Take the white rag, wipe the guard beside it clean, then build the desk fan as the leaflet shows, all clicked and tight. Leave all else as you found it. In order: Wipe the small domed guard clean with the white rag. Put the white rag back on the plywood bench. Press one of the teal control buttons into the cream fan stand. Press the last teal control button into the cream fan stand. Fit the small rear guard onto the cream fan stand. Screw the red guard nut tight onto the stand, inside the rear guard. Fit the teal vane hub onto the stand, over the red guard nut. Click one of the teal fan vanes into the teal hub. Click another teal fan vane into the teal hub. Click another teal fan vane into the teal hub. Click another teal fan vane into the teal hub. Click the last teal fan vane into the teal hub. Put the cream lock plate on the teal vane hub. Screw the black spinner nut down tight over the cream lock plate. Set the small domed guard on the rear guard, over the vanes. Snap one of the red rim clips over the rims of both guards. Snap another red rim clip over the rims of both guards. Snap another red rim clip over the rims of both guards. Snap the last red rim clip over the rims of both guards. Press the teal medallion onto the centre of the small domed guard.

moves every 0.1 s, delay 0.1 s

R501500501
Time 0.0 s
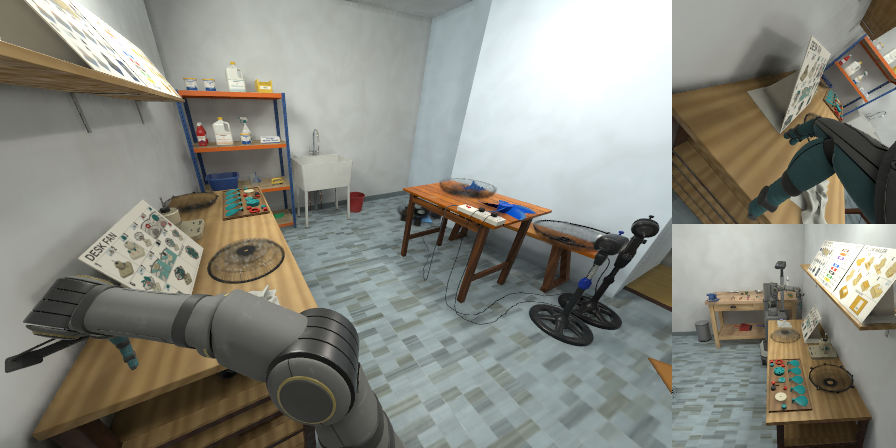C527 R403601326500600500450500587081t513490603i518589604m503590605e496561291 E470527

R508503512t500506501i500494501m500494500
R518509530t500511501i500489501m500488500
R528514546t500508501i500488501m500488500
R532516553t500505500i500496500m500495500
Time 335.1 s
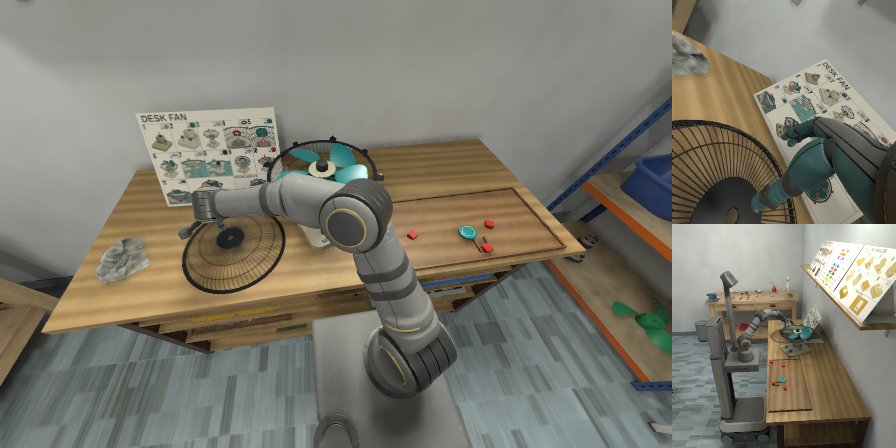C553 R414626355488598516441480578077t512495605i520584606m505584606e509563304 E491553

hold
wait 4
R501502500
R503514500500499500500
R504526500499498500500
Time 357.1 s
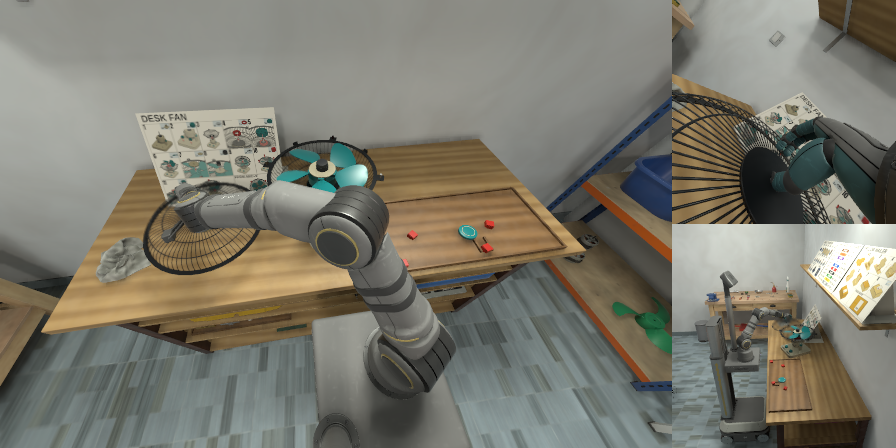C553 R406608355473590534444456571033t513518605i520563605m505563604e507558296 E491553

R502440500
R504440502
R510444504500501500500
R527458511500502500500
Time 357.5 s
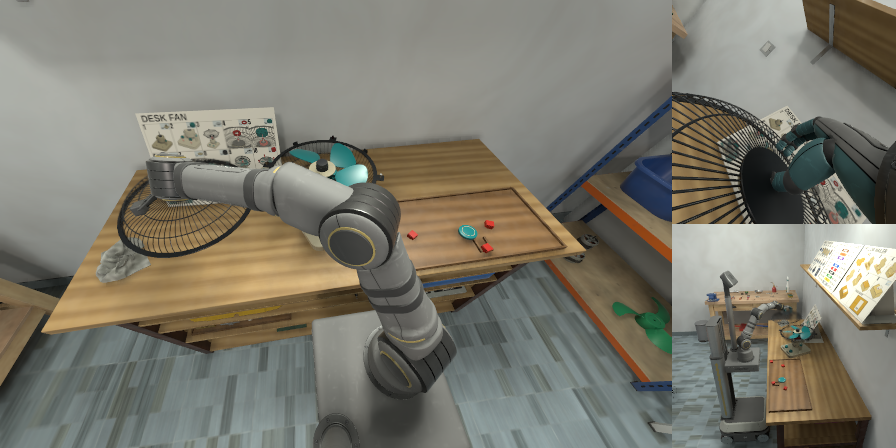C553 R406587355473590534444456571033t513518605i520563605m505563604e510557295 E491553

R545474519499504500500
R557486524499505500500
R558491524499505499500
R556493522499505499500
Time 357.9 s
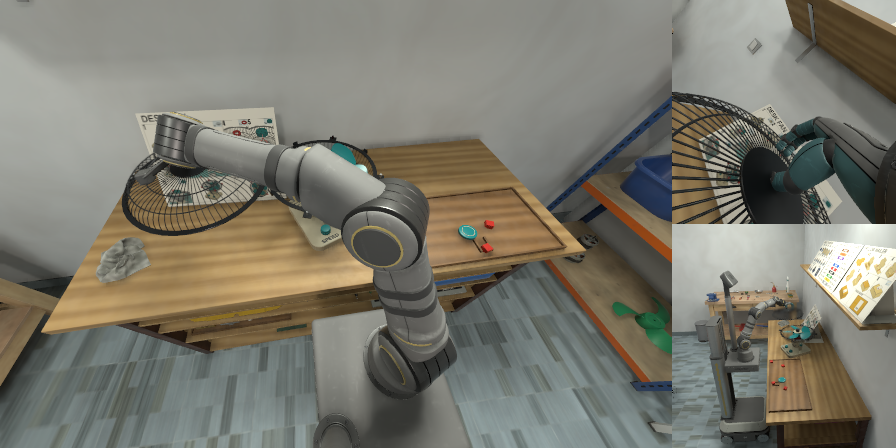C553 R422577362474590535448457574033t513518605i520563605m505563604e520551290 E491553

R555494522499505499500
R556496523499505499500
R556498523499505499500
R556499523499506499500
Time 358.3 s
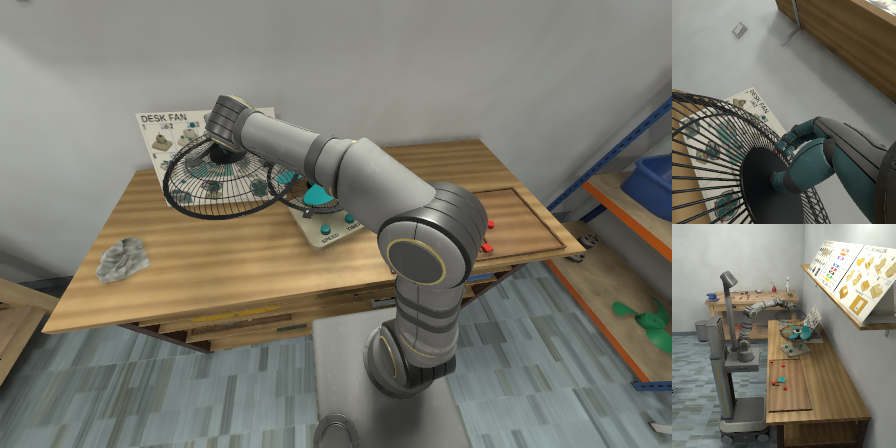C553 R442576370477591536452458577033t513518605i520563605m505563604e528547283 E491553

R555499523499506499500
R555499523499505500500
R555500523499505500500
R556502523499505500500
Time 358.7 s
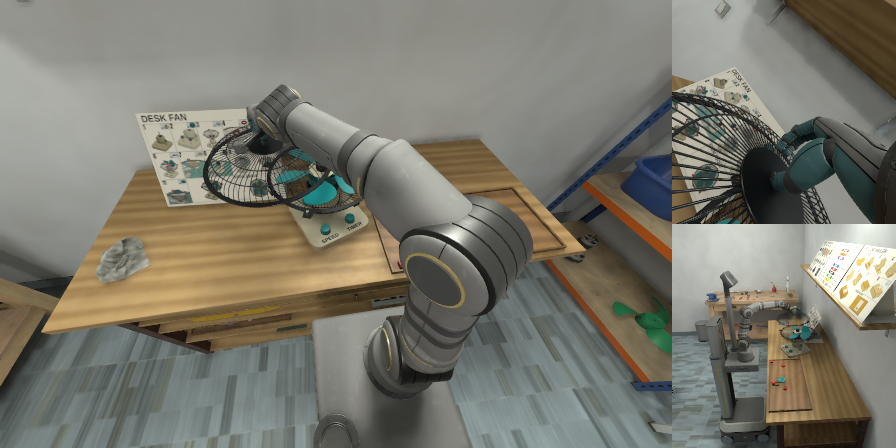C553 R461576378480591536457459580033t513518605i520563605m505563604e531546277 E491553

R555506522499505499500
R554510522499505499500
R551514520499505499500
R537516515
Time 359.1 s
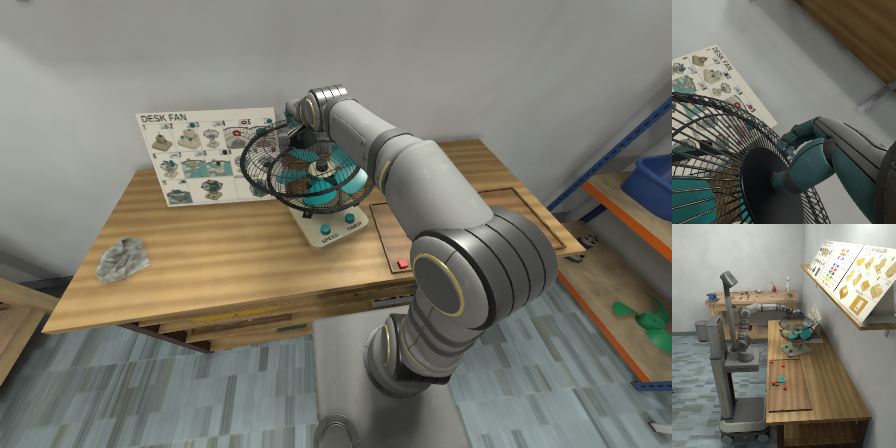C553 R481579386483591537462459583033t513518605i520563605m505563604e532546276 E491553

R521515508
R507511503499501499500
R502506501
hold
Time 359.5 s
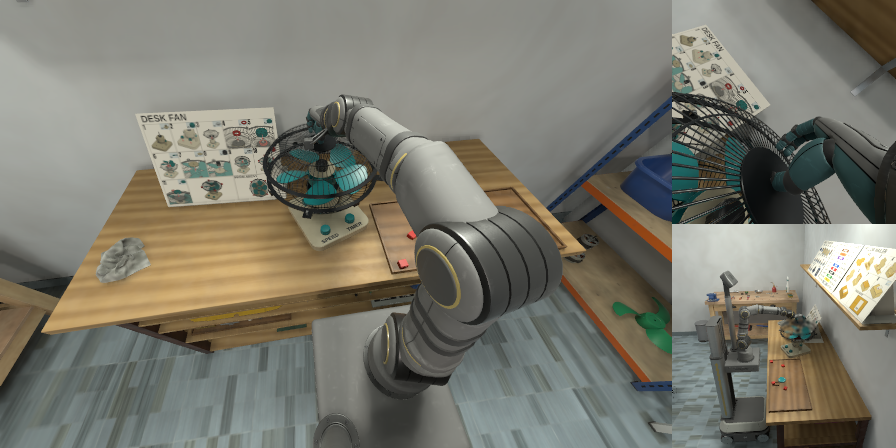C553 R488584389484592537464460584033t513518605i520563605m505563604e533546277 E491553

R501500500500500500500
hold
R501499500
hold
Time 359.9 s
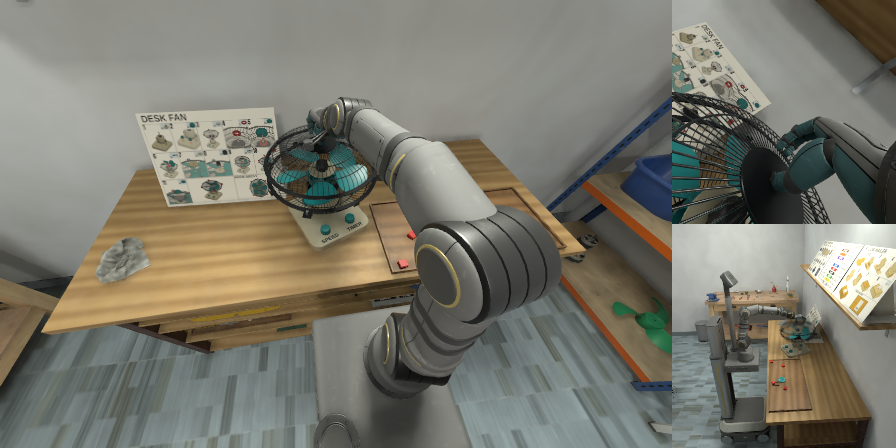C553 R488584389484592537464460584033t513518605i520563605m505563604e533546277 E491553

hold
R500509500499500501500
R499517500
R499520500
R500514500
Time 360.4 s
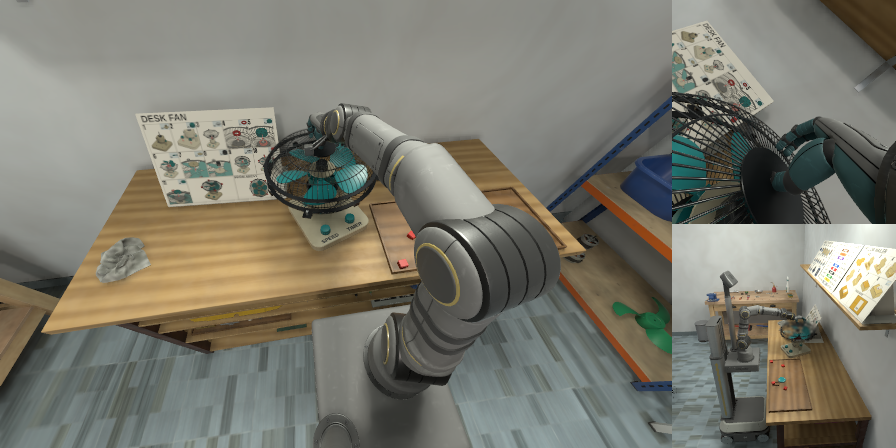C553 R488589389483592536464460585033t513518605i520563605m505563604e533546277 E491553

R501509500
R501506500
R501504500
R501502500
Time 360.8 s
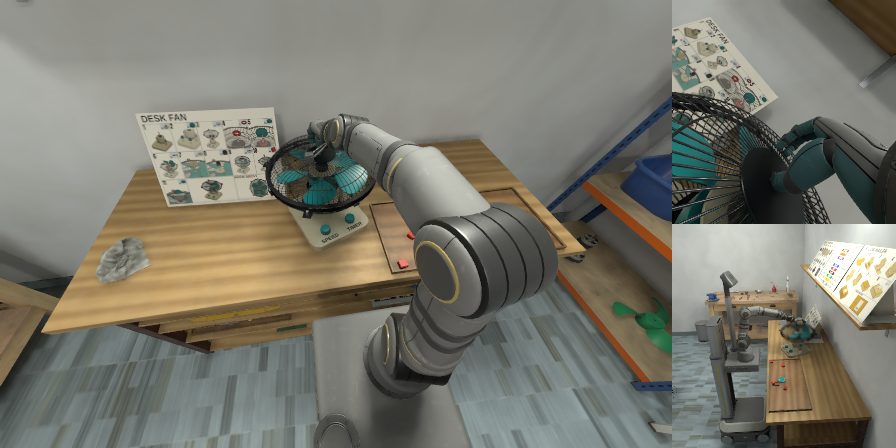C553 R488592389483592536464460585033t513518605i520563605m505563604e533546278 E491553

R501501500
hold
hold
R500499501t501511497m500498499
R500498502500500499500t500505499i500499500m500499501
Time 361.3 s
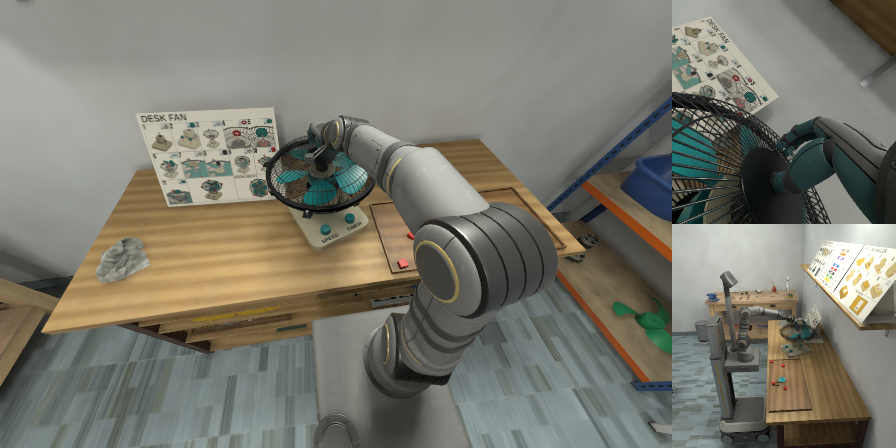C553 R488592389483592536464460585033t513518605i520563605m505563604e533546278 E491553

R499497503499500499500t500496500i500504500m500504501
R499497503498500498500t499495500i500503500m500503501
R499498503496500498500t499490499i500509500m500509501
R500499503495500498500t499497499i500502500m500503501
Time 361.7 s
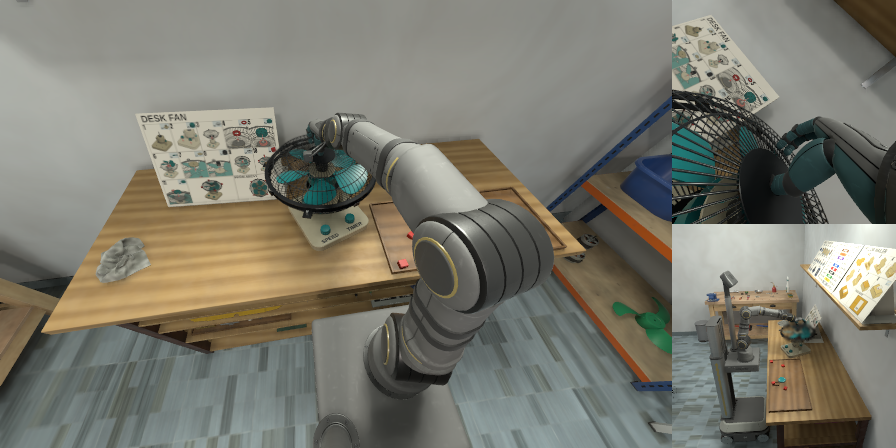C553 R487592389485593534464463585043t513511605i520566605m505567605e533546279 E491553

R500499503494500498500t500493499i500506500m500508500
R499500503493500497500t500496500i500502500m500503500
R499500503493500497500t500490500i500508500m500507500
R500500503493500497500t500495500i500503500m500501500
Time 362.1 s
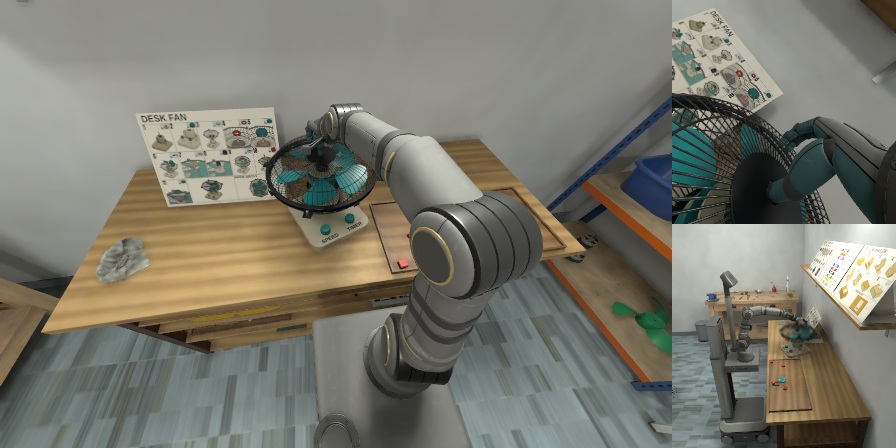C553 R487592390488596527463471588057t513504604i520572605m506573605e533547283 E491553

R501499502494500497500t500491499i500507500m500506500
R500498501494500498500t500495500i500503500m500503500
R500495501496500498500t500493500i500506500m500505500
R500492501497500499500t500497500m500503500
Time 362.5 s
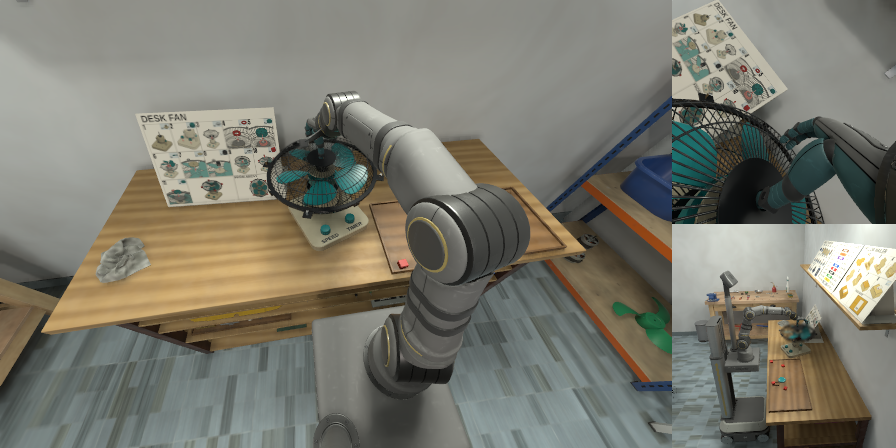C553 R487591391491598520462478590070t512495604i520578605m506578605e533548286 E491553

R501489501t500501500
R501486500
R501487500t500503500
R501490500
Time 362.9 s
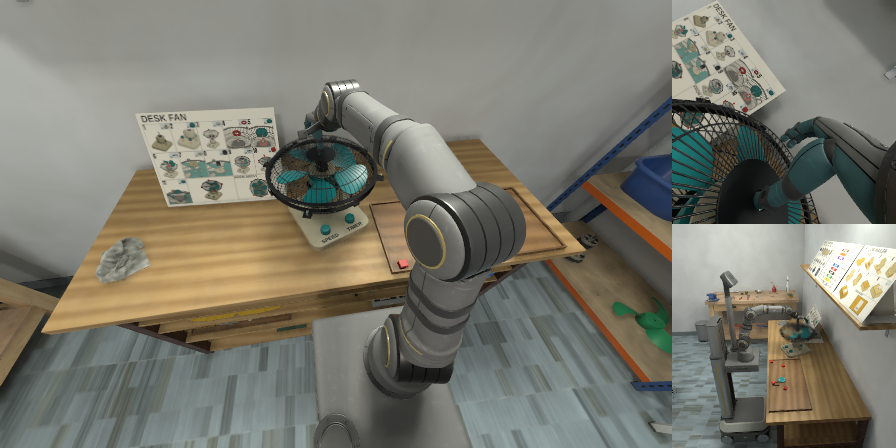C553 R487587391492598519462479590071t513497604i520581605m506580605e533548287 E491553

R501495500
hold
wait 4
Rt500498500i498503500m499488498
Rt500495500i496506500m498467485
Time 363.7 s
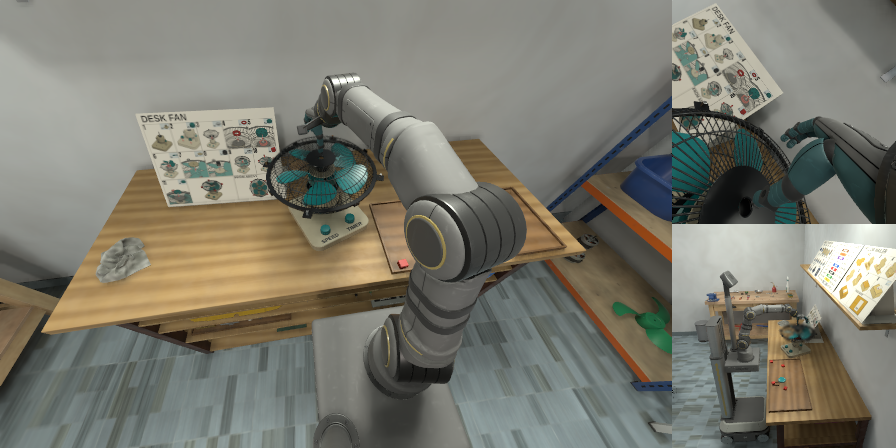C553 R487586390492598519462480590070t513498604i520581605m506580605e533548287 E491553

Rt500493500i494507499m499461469
Rt500494499m501470461
Ri496502499
hold
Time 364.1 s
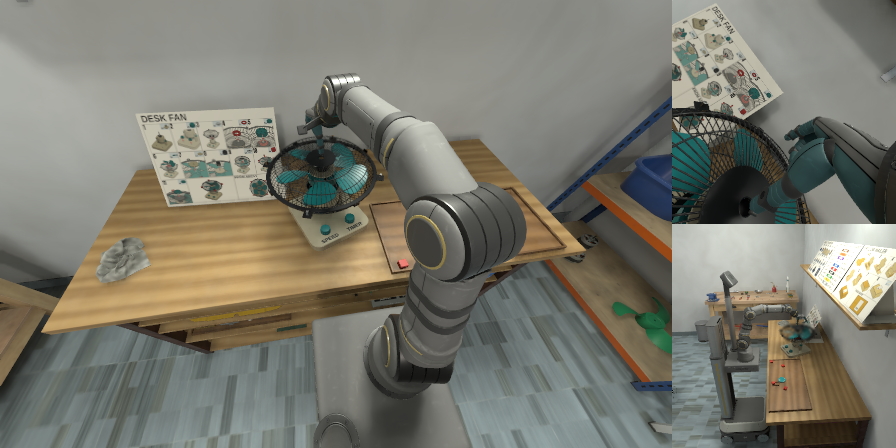C553 R487586390492598519462480590060t513491603i514588604m505539571e533548287 E491553

Rm500499495
hold
R506495498499497500500t500510501i500495501
R515487494499490499500t500516501i500489501
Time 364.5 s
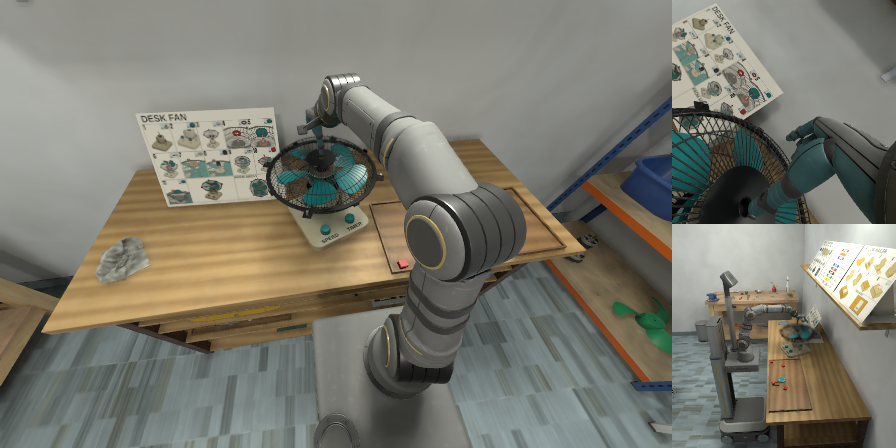C553 R487586390492598518462480590060t513490603i512588604m505537562e533548286 E491553

R525485490498484499500t500515501i500489501
R530491487498480499500t500512500i500487500
R531499486498479499500t500513500i500488500
R531504487498478499500t500507500i500488500
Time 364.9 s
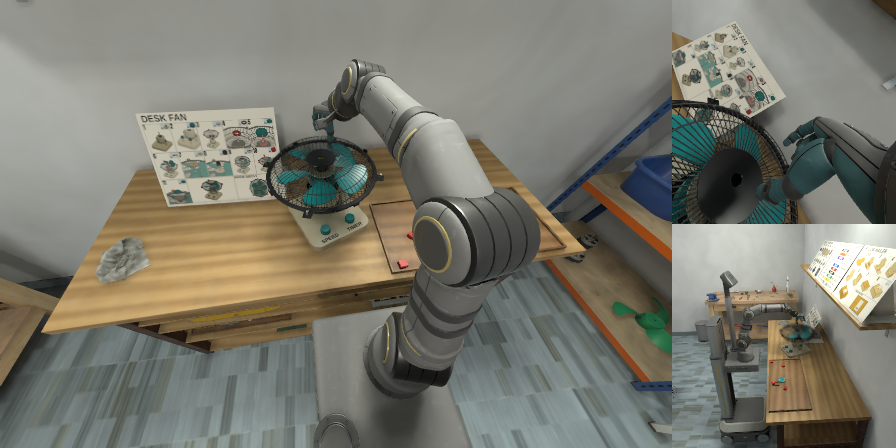C553 R494582387490598515447482583038t513506605i512576605m505537562e535547284 E491553

R531505487498478499500t500505500i500495500
R531505487498478499500t500502500i500495500
R531505486498478498500
R531506486498478498500t501500500
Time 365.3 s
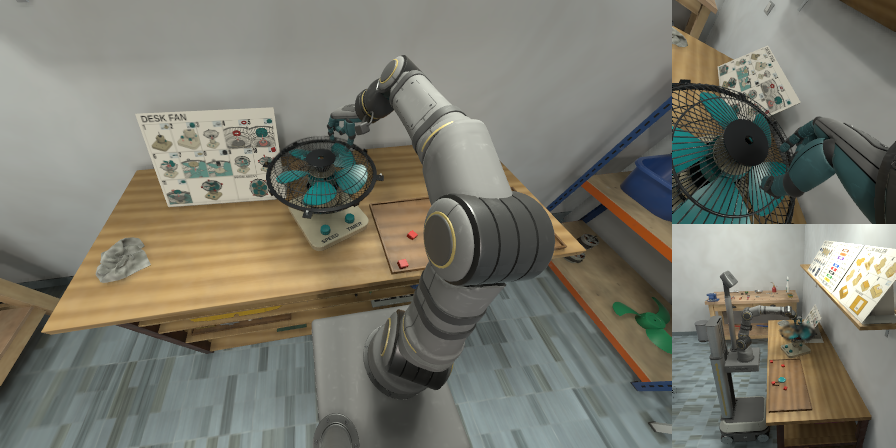C553 R505584382488599511427484566025t513513605i513566605m505537562e537547284 E491553

R532507486498478498500t501507499i501491499m500500499
R532506486498478498500t500501500i500498500m501500500
R532506486499478497500i500501500m500500501e515505512
R531506486499478497500m500500501
